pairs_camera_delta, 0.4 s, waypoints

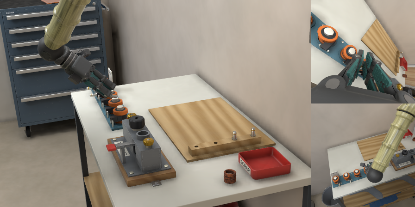R -165 -50 1670, 76 57 31, 46 -15 -87, 10. Camera 686, -6 -92 -38

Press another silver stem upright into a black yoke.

position x=-67 y=-15 z=+51 rotation rx=+26.9 ry=+9.0 rz=-5.1 grip=-10
